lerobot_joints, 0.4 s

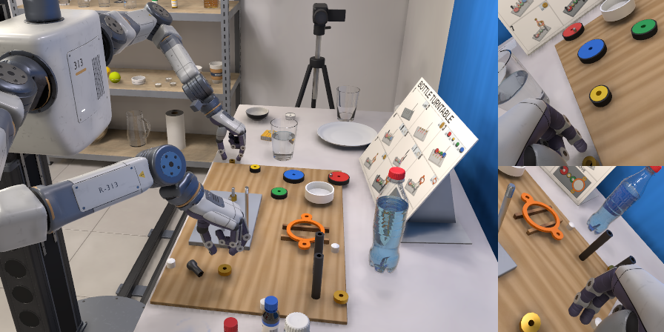R joints 57 71 -71 128 48 -58 46, 471 -239 103, 1 0 -100, 95 31 1, 21, tips 15 29 124, 24 65 125, 6 65 125, -10 40 66, -21 39 60. L joints 42 87 -80 133 23 -41 78, 393 307 26, 0 -14 -99, -100 0 0, 15, tips 15 -25 125, 16 -68 126, 6 -44 74, -10 -40 66, -21 -39 60. Torso joints 646. Camera 632 -1004 689, -13 88 -46, 99 14 0
{"right_j1.pos": 57.1, "right_j2.pos": 71.0, "right_j3.pos": -71.3, "right_j4.pos": 128.4, "right_j5.pos": 48.0, "right_j6.pos": -58.4, "right_j7.pos": 46.3, "right_grip.pos": 22, "right_thumb_x.pos": 15.4, "right_thumb_y.pos": 28.7, "right_thumb_z.pos": 124.1, "right_index_x.pos": 24.1, "right_index_y.pos": 64.7, "right_index_z.pos": 125.1, "right_middle_x.pos": 6.4, "right_middle_y.pos": 65.0, "right_middle_z.pos": 125.1, "right_ring_x.pos": -10.1, "right_ring_y.pos": 39.9, "right_ring_z.pos": 66.3, "right_little_x.pos": -21.4, "right_little_y.pos": 38.9, "right_little_z.pos": 59.6, "left_j1.pos": 41.9, "left_j2.pos": 87.0, "left_j3.pos": -79.6, "left_j4.pos": 132.5, "left_j5.pos": 23.0, "left_j6.pos": -41.4, "left_j7.pos": 78.3, "left_grip.pos": 16, "left_thumb_x.pos": 15.0, "left_thumb_y.pos": -25.4, "left_thumb_z.pos": 124.6, "left_index_x.pos": 15.5, "left_index_y.pos": -67.8, "left_index_z.pos": 125.7, "left_middle_x.pos": 6.1, "left_middle_y.pos": -43.6, "left_middle_z.pos": 74.2, "left_ring_x.pos": -10.3, "left_ring_y.pos": -40.0, "left_ring_z.pos": 66.3, "left_little_x.pos": -21.0, "left_little_y.pos": -38.7, "left_little_z.pos": 59.8, "t1.pos": 646.1}

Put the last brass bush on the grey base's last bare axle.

{"right_j1.pos": 57.1, "right_j2.pos": 71.0, "right_j3.pos": -71.3, "right_j4.pos": 128.4, "right_j5.pos": 48.0, "right_j6.pos": -58.4, "right_j7.pos": 46.3, "right_grip.pos": 22, "right_thumb_x.pos": 15.6, "right_thumb_y.pos": 29.1, "right_thumb_z.pos": 124.2, "right_index_x.pos": 24.1, "right_index_y.pos": 64.7, "right_index_z.pos": 125.0, "right_middle_x.pos": 6.4, "right_middle_y.pos": 64.8, "right_middle_z.pos": 125.0, "right_ring_x.pos": -10.4, "right_ring_y.pos": 40.3, "right_ring_z.pos": 65.7, "right_little_x.pos": -20.8, "right_little_y.pos": 38.7, "right_little_z.pos": 59.5, "left_j1.pos": 41.1, "left_j2.pos": 86.0, "left_j3.pos": -80.0, "left_j4.pos": 131.4, "left_j5.pos": 21.2, "left_j6.pos": -40.9, "left_j7.pos": 79.3, "left_grip.pos": 16, "left_thumb_x.pos": 14.8, "left_thumb_y.pos": -25.4, "left_thumb_z.pos": 124.6, "left_index_x.pos": 15.4, "left_index_y.pos": -68.0, "left_index_z.pos": 125.7, "left_middle_x.pos": 6.0, "left_middle_y.pos": -43.9, "left_middle_z.pos": 74.4, "left_ring_x.pos": -10.4, "left_ring_y.pos": -40.1, "left_ring_z.pos": 66.1, "left_little_x.pos": -20.6, "left_little_y.pos": -38.7, "left_little_z.pos": 59.9, "t1.pos": 646.2}
